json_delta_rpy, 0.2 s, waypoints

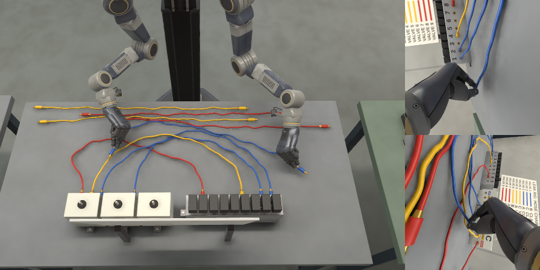R 485 -239 41, 70 -30 -65, 42 91 4, 0, tips 14 39 126, 16 55 127, 6 45 64, -10 43 57, -21 41 52. L 571 427 39, 57 51 -65, -69 72 -4, 0, tips 15 -38 125, 16 -54 126, 6 -45 63, -10 -43 56, -22 -42 51. Base. Camera 1076 81 1202, -47 1 -88, 1 100 0

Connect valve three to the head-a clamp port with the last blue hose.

{"right": {"position": {"x": 14.7, "y": 23.6, "z": 5.6}, "rotation": {"roll": 0.1, "pitch": -0.4, "yaw": 9.0}, "thumb": {"thumb_x": 2.0, "thumb_y": 12.9, "thumb_z": -4.0}, "index": {"index_x": 2.6, "index_y": -15.2, "index_z": -4.6}, "middle": {"middle_x": 0.0, "middle_y": 0.0, "middle_z": 0.1}, "ring": {"ring_x": -0.1, "ring_y": 0.2, "ring_z": -0.1}, "little": {"little_x": 0.5, "little_y": -0.1, "little_z": 0.0}}, "left": {"position": {"x": 8.8, "y": -8.4, "z": 1.1}, "rotation": {"roll": 0.0, "pitch": 0.1, "yaw": -9.5}, "thumb": {"thumb_x": 2.0, "thumb_y": -18.0, "thumb_z": -6.0}, "index": {"index_x": 3.0, "index_y": 17.0, "index_z": -6.0}, "middle": {"middle_x": 0.0, "middle_y": 0.0, "middle_z": -0.1}, "ring": {"ring_x": -0.1, "ring_y": -0.3, "ring_z": -0.1}, "little": {"little_x": 0.5, "little_y": 0.6, "little_z": 0.7}}}
